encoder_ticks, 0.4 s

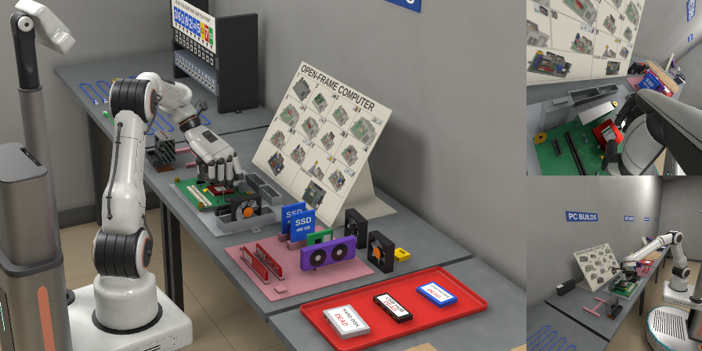R joints -48 22 92 -65 102 92, 503 304 836, 0 0 -100, 39 -92 0, 20, tips 24 38 154, 24 96 156, 9 62 106, -14 57 94, -30 56 84. Torso joints 326. Base. Camera -586 -1582 1888, 50 76 -42, 83 -55 0
1498,2298,3097,1308,3214,3100,20,24,38,154,24,96,156,9,62,106,-14,57,94,-30,56,84,326,0,0,2048

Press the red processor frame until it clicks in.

1501,2300,3089,1309,3213,3097,11,24,43,154,25,89,156,9,62,105,-14,57,94,-30,55,85,326,0,0,2048
